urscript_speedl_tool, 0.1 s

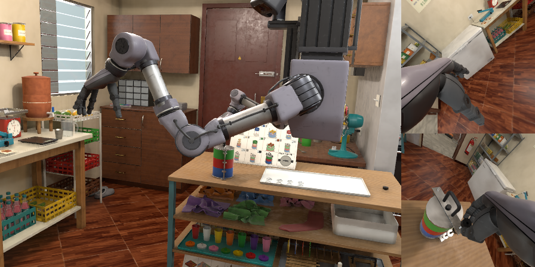R 142 368 1974, 0 100 0, -86 0 -51, 18, tips 15 31 123, 22 64 125, 5 63 125, -12 43 56, -28 40 51. L -293 143 1090, 0 100 0, 93 0 -38, 96, tips 15 12 123, 26 -105 124, 5 -106 125, -16 -106 122, -40 -102 103. Base. Camera 1357, 1 18 98, 100 -4 0

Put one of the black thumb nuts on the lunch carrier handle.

speedl(in_tool([0.001, -0.001, 0.014, -0.08, 0.09, 0.00]), a=5) # right
rq_move(248) # right
set_thumb([0.000, 0.000, 0.000]) # right
set_index([0.000, 0.000, 0.000]) # right
set_middle([0.000, 0.000, 0.000]) # right
set_ring([0.000, 0.000, 0.000]) # right
set_little([0.000, 0.000, 0.000]) # right
speedl(in_tool([0.000, 0.000, 0.000, 0.00, 0.00, 0.00]), a=5) # left
rq_move(0) # left
set_thumb([0.000, 0.000, 0.000]) # left
set_index([0.000, 0.000, 0.000]) # left
set_middle([0.000, 0.000, 0.000]) # left
set_ring([0.000, 0.000, 0.000]) # left
set_little([0.000, 0.000, 0.000]) # left
set_base([0.000, 0.000, 0.00])
